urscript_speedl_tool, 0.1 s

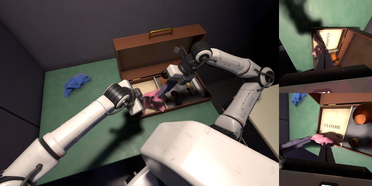R 101 581 358, -45 88 -13, 84 47 26, 2. L -1 581 331, 27 85 45, -48 -29 83, 3. Base. Camera 1584, 0 85 53, 100 1 0

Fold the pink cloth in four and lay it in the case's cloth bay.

speedl(in_tool([0.062, 0.051, 0.094, -0.15, 0.12, -0.01]), a=5) # right
rq_move(255) # right
speedl(in_tool([0.041, 0.029, 0.104, 0.08, -0.12, -0.04]), a=5) # left
rq_move(255) # left
set_base([0.000, 0.000, 0.00])
